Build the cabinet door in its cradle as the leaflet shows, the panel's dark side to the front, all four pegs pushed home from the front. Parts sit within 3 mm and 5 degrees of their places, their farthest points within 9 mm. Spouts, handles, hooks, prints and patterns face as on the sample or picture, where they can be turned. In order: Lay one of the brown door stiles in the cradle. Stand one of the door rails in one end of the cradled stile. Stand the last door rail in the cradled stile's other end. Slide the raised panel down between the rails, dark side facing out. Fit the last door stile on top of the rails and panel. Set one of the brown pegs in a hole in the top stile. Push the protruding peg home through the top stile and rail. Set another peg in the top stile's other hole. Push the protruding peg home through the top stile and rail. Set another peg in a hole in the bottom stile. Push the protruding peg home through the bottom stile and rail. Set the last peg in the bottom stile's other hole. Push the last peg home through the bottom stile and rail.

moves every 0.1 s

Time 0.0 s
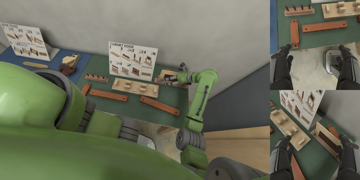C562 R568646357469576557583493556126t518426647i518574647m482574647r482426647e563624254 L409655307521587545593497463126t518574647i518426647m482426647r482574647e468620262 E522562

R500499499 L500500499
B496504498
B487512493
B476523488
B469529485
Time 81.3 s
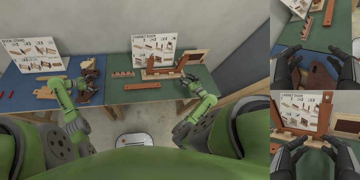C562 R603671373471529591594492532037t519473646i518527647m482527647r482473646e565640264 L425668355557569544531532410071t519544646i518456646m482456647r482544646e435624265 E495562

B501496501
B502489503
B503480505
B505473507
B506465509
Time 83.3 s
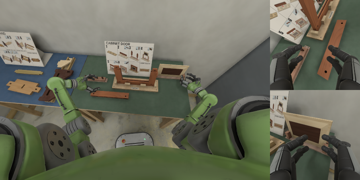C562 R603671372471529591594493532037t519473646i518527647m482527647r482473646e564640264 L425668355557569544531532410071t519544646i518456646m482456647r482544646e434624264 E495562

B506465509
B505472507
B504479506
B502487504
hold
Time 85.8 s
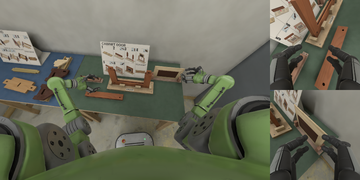C562 R597657370454562564571482568037t519473646i518527647m482527647r482473646e574633275 L425668355557569544531532410071t519544646i518456646m482456647r482544646e435624265 E495562

R478482509491486491500
R478483512491486492500
R478486514491485493500
R479490516491485494500
R481492517491484494500
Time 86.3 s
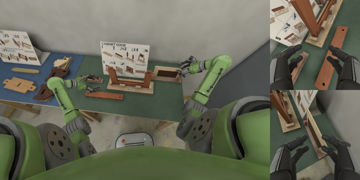C562 R587650376451576542550485585037t519473646i518527647m482527647r482473646e576624290 L425668355557569544531532410071t519544646i518456646m482456647r482544646e435624265 E495562

R484495517491484495500
R486496517492484496500
R489498516493485497500
R492499514494487498500
R495500510495490498500
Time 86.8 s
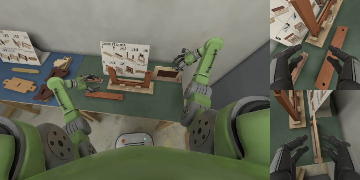C562 R579649385449585513520497598037t519473646i518527647m482527647r482473646e578610308 L425668354557569544531532410071t519544646i518456646m482456647r482544646e435624264 E495562

R496499507497492499500
R498499503499495499500
R499499501
hold
R499498499500500500500
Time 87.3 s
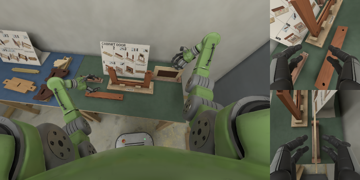C562 R578649387449586507512500599037t519473646i518527647m482527647r482473646e578605313 L425668354557569544531532410071t519544646i518456646m482456647r482544646e435624264 E495562

hold
hold
R498506498t500502500i500496500m500497500r500503500
R497513498t500505500i500495500m500495500r500505500
R496518499
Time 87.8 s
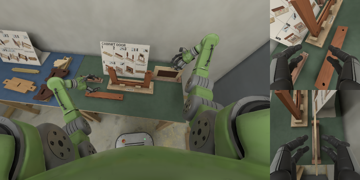C562 R577652387449586506512500599032t519475646i518524647m482525647r482475646e578605313 L425668354557569544531532410071t519544646i518456646m482456647r482544646e435624264 E495562

R495518500t500504499i500493498m500494498r500506498
R494521499t500510497i500483494m500484495r500516495
R494524499t500500501i500501500m500500501r500500501
R494524499t500498501i500505502m500504502r500496502
R495521499
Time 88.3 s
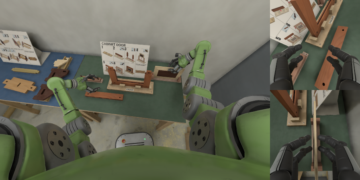C562 R574664387449586506512500599022t519480646i518518646m482518646r482482646e577608312 L425668354557569544531532410071t519544646i518456646m482456647r482544646e435624264 E495562

R496517499
R496514499
R497510499
R498506499
hold
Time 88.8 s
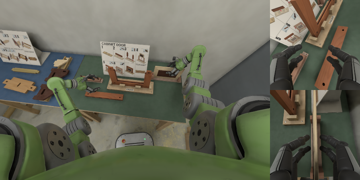C562 R573671388449586506512500599026t519479646i518521647m482521647r482479647e576609312 L425668354557569544531532410071t519544646i518456646m482456647r482544646e435624264 E495562

hold
R499499498
hold
Rt500502500i500497500m500497500r500503500
Rt500504500i500495500m500495500r500505500
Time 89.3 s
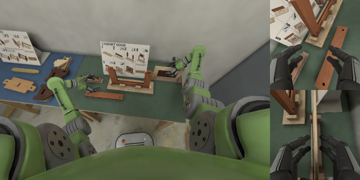C562 R573672388449586507512500599024t519480646i518520647m482520647r482480647e576609312 L425668354557569544531532410071t519544646i518456646m482456647r482544646e435624264 E495562

Rt500504500i500494500m500495500
Rt500504500i500494500m500495500r500505500
Rt500504500i500494500m500495500r500505500
Rt500504500i500494500m500495500r500505500
Rt500504500i500494500m500494500r500505500
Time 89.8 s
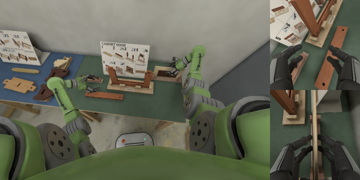C562 R573672388449586507512500599010t519486646i518513647m482513647r482487647e576609312 L425668354557569544531532410071t519544646i518456646m482456647r482544646e435624264 E495562

Rt500504501i500499500m500499500r500501500
Rt500506498i500489495m500490496r500510496
Rt500518491i500472484m500473485r500527485
Rt500528482i500458470m500459471r500540472
Rt500530480i500456467m500457468r500542469
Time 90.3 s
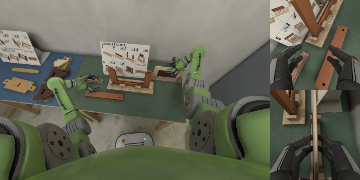C562 R573672388449586506512500599006t519489646i518511646m482511646r482489646e576610312 L425668354557569544531532410071t519544646i518456646m482456647r482544646e435624264 E495562

Rt500529481r500541470
Rt500528482
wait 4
R499497498
hold
hold
R500498498
hold
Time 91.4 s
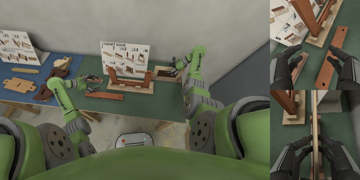C562 R572671388449586507512500599005t519490645i518511646m482511646r482490645e576610312 L425668354557569544531532410071t519544646i518456646m482456647r482544646e435624264 E495562

R500497498 L500498499
R500493498 L503490499500501498500
R500487498 L506481498500502495500
R499481498 L508473498501502493500
R499477498500499500500 L510469498501502492500
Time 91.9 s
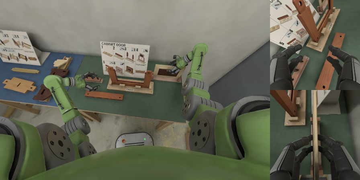C562 R573666387449586507512499599005t519489645i518511646m482511646r482490645e575610311 L428659354563565544531531410071t519544646i518456646m482456647r482544646e435622264 E495562

R496474497 L512462498501503491500
R493471497499499500500 L514456498500504489500
R485469495498498500500e494497503 L514453499500504488500
R477469494498497500500e491499504 L514454499501504488500
R468471493498496500500e486498503 L515454499501505488500e497492505
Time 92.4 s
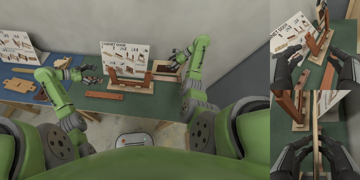C562 R565652386449586503509501600005t519489645i518511646m482511646r482490645e572610311 L436636354576551540531525408071t519544646i518456646m482456647r482544646e433615267 E495562

R461471493498495500500 L515453499501505488500
R456471494498496500500 L515454499501504488500
R454471495499497500500 L515455498501504488500
R453471495500498500500 L513458498501504489500
R453471495501498500500 L511464498500503490500
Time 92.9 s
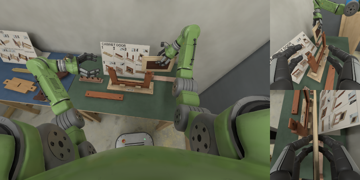C562 R542638383450587500503502600005t519490645i518511646m482511646r482490645e562608311 L444612354588533534529520406071t519544646i518456646m482456647r482544646e432610270 E495562

R453471495501500499500 L509473498500502493500
R454472494502501499500 L507480498501502495500
R455472491502502500500r500540472 L504488498
R455472489501502501500e489497498 L502493499500501498500e500493501
R455472486501502501500
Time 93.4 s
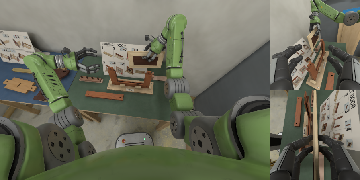C562 R517623379451587504506499600005t519490645i518511646m482511646r482489645e551605309 L447605354591527532528518406071t519544646i518456646m482456647r482544646e432606271 E495562

R457473483501503501500
R459474480500503501500
R461476478500503502500 L501499498
R466481480499502502500
R473486482499502502500
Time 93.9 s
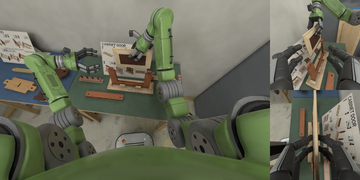C562 R497612370450586506511499599005t519490645i518511646m482511646r482489645e541601304 L447605354591527532528518406071t519544646i518456646m482456647r482544646e433606271 E495562

R482491487
R490496491
R495498495499500501500
R499499498
R501500499
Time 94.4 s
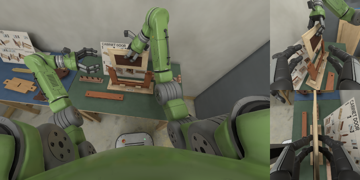C562 R492610367449586506512500599005t519490645i518511646m482511646r482489645e539601301 L447605354591527532528518406071t519544646i518456646m482456647r482544646e432606271 E495562

hold
hold
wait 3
R502499499
R503500499
L502499498
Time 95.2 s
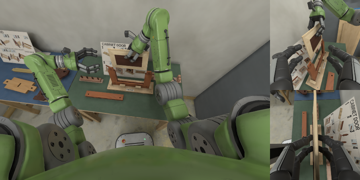C562 R492611367449586506512500599005t519490645i518511646m482511646r482489645e539601301 L447605354591527532528518406071t519544646i518456646m482456647r482544646e432606271 E495562

hold
R501498498
R501499498
R501502499501500500500
R501506499
R501510499501501500500e501507497
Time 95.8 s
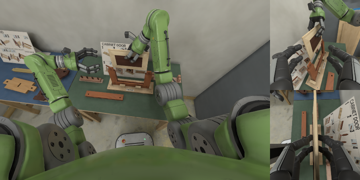C562 R493612367449586507512499599005t519490645i518511646m482511646r482489645e539603301 L448605354591527532528518406071t519544646i518456646m482456647r482544646e433606271 E495562

R501513499e501507495
R501514499e501506495
R501515499e501507495
R501514498t499529481m500458470
R501512498
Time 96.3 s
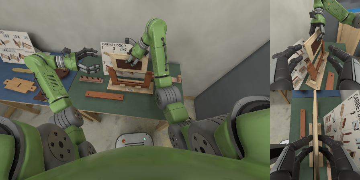C562 R492621367449586507513499599005t519490645i518511646m482511646r482490645e540607298 L448605354591527532528518406071t519544646i518456646m482456647r482544646e433606271 E495562

R501509499
R501506499
R501502499
R501502499
hold
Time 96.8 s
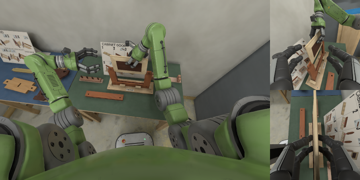C562 R492624367449586507513499599005t518490645i518511646m482511646r482490645e540609297 L448605354591527532528518406071t519544646i518456646m482456647r482544646e433606271 E495562

hold
hold
R501507498
R501517498
R501525499
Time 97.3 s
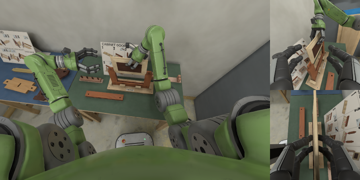C562 R492628367449586507513499599005t518490645i518511646m482511646r482490645e540611296 L448605354591527532528518406071t519544646i518456646m482456647r482544646e433606271 E495562

R501528499
R501532499
R501533499
R501533498
R501531498
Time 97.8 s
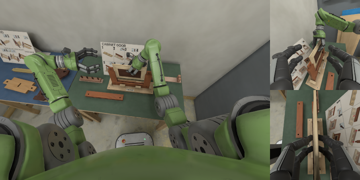C562 R492645367449586507513499599005t518490645i518511646m482511646r482490645e541619292 L448605354591527532528518406071t519544646i518456646m482456647r482544646e433606271 E495562

R500527499
R501523499
R501518499
R501514499
R501509499
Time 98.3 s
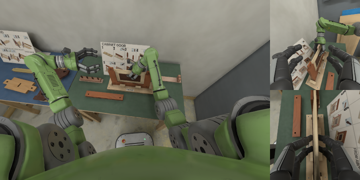C562 R492658367449586507513499599005t518490645i518511646m482511646r482490645e541624290 L448605354591527532528518406071t519544646i518456646m482456647r482544646e433606271 E495562

R501506498
R501504498
R500502499
R501500499500499500500
L500499499
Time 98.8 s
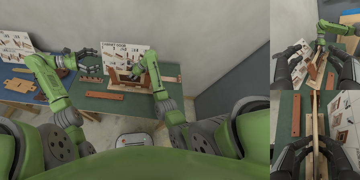C562 R492660367449586507513499599005t518490645i518511646m482511646r482490645e541624290 L448605354591527532528518406071t519544646i518456646m482456647r482544646e433606271 E495562

hold
hold
R501501499t500522487i500465478m500466480r500532482
Rt500508497i500487495m500487495r500512496
Rt500499500i500500501m500501500r500500501
R500501499t500499500i500501500r500499500
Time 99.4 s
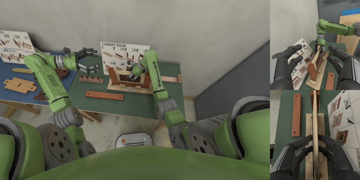C562 R492660368449586507512499599009t518488646i518512647m482513647r482488647e541624290 L447605354591527532528519406071t519544646i518456646m482456647r482544646e432606271 E495562

Rt500499499i500501499m500501499r500499499
Rt500498500i500501499m500501500r500499499
Rt500495500i500507499m500506500r500495499
Rt500489501i500512500m500511500r500489500
Rt500492500i500509500m500509500r500491500
